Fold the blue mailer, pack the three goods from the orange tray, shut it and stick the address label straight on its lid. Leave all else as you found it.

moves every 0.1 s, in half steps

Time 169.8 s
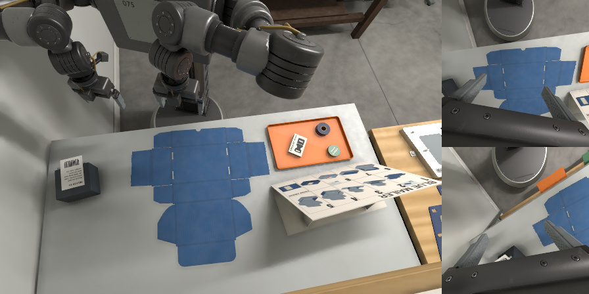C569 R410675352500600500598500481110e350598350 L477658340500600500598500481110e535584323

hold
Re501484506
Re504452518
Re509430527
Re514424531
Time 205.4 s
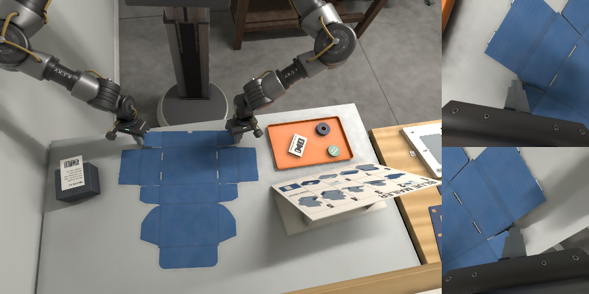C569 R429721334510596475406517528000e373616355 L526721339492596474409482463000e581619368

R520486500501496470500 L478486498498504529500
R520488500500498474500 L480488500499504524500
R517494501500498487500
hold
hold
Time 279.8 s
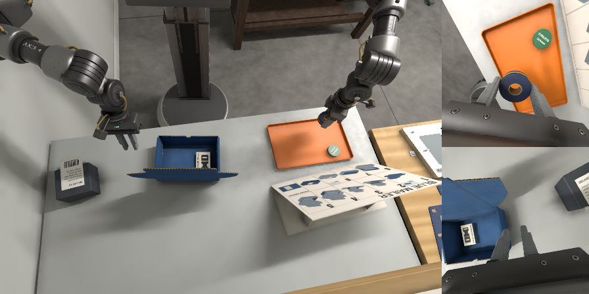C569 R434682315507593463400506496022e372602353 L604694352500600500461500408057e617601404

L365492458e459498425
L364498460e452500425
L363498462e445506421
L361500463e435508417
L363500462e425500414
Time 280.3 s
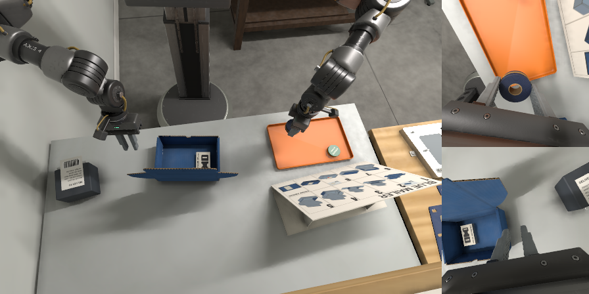C569 R434683315507593463400506496022e372602353 L573694343500600500461500408057e606602387

L365500461e417490415
L365498461e409488419
L365498461e402498424
L363498462e394506428
L364502463e389506437
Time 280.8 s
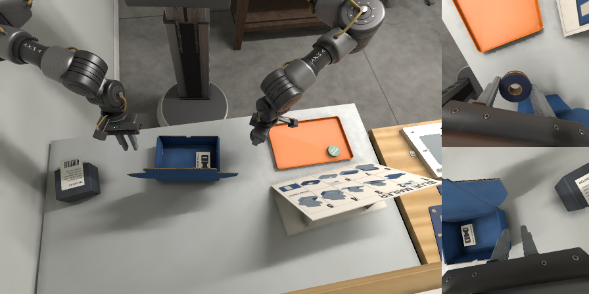C569 R434682315507593463400506496022e372602353 L539694333500600501461501408057e583601367

L365500461e381498441
L367498460e374488447
L365498461e369490459
L367498463
L366500464
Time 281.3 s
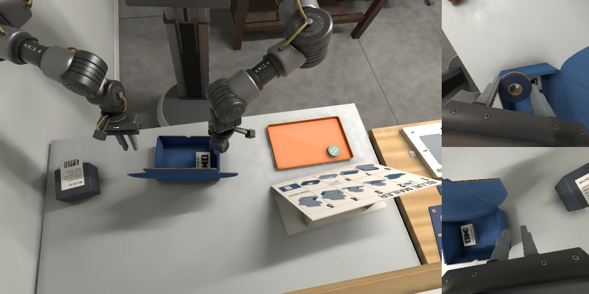C569 R434683315507593463400506496022e372602353 L506694323500600501461501408057e551600354

L367502463
L371514463
L401552471
L434592481
L470616489497500500500
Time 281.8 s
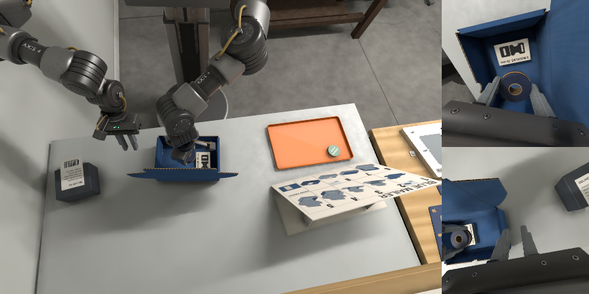C569 R434683315508593463400507496022e372602353 L478703315500600501461501408057e517610355

L494614495
L504594498
L504564501497500500514
L503532500498500499510
L503512500
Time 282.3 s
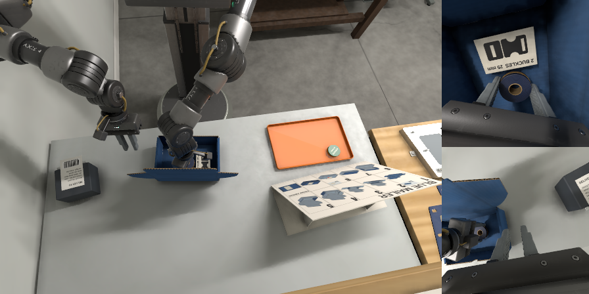C569 R434683315508593463400506496022e372602353 L477723315500600500461500408057e506625361

hold
hold
hold
hold
hold
hold
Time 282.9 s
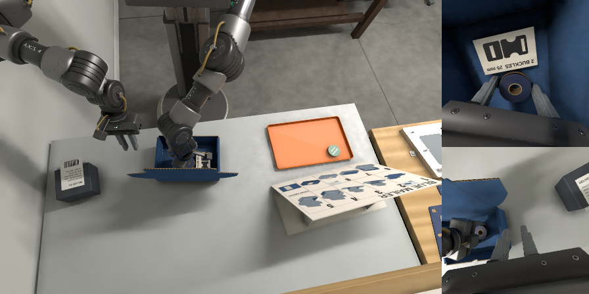C569 R434683315508593463400506496022e372602353 L477723315500600500461500408067e506625361

hold
L500446500500498500500
L503390500499494502500
L516358499499486504500
L535370504499476504500e592402470
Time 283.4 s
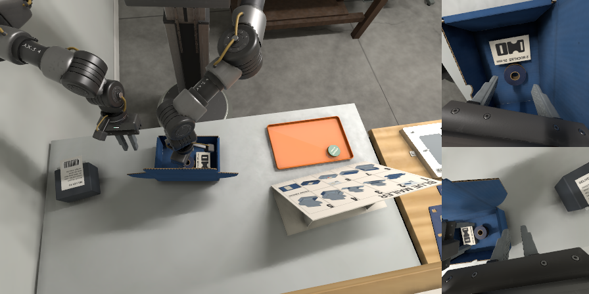C569 R434683315508593463400507496022e372602353 L479703315499600499468499405067e518613355

L574408509501466506500e617424480
L610452515501462506500
L636484517501462506500
L645494516501466506500
L645500519502468504500
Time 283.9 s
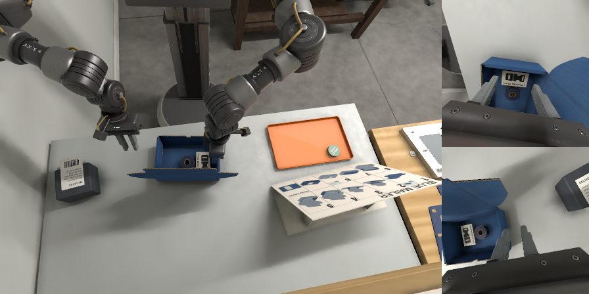C569 R434683314507593463400506496022e372602353 L508694318495600497498497400067e552603355

L642500519500468503500e635498542
L641500518499468504500e627496545
L643500518499468504504e622496554
L642500516501470506500e613500563
L642498516499470504500e604496565
